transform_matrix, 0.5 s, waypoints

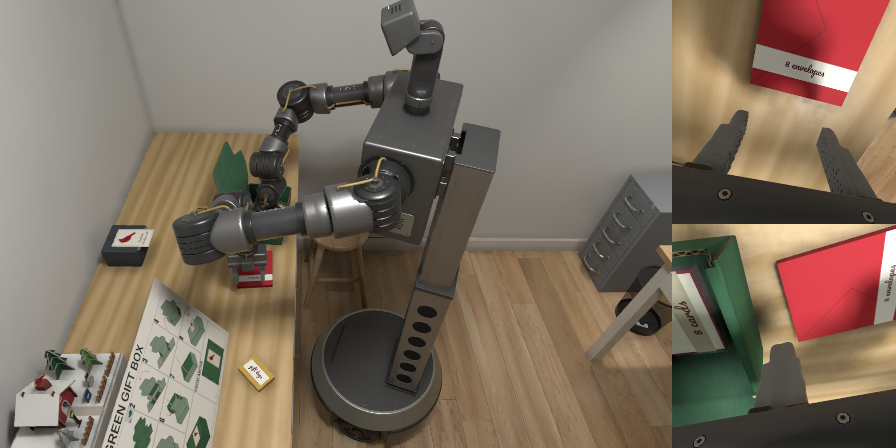R 482 67 887, 29 11 -95, -38 93 -1, 0. L 422 230 874, -2 5 -100, -90 -44 -1, 66. Base. Camera -39 970 1976, 19 -68 -71, -95 -31 5
right matrix: -0.877 -0.379 0.294 0.482 -0.362 0.925 0.111 0.067 -0.314 -0.009 -0.949 0.887; gripper: 0.000
left matrix: 0.437 -0.899 -0.017 0.422 -0.898 -0.438 0.048 0.230 -0.051 -0.005 -0.999 0.874; gripper: 0.066
base: 0.000 0.000 0.000

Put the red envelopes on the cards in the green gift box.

right matrix: -0.875 -0.391 0.287 0.491 -0.372 0.921 0.120 0.064 -0.311 -0.002 -0.950 0.866
left matrix: 0.388 -0.922 -0.019 0.417 -0.920 -0.388 0.048 0.228 -0.052 -0.001 -0.999 0.862
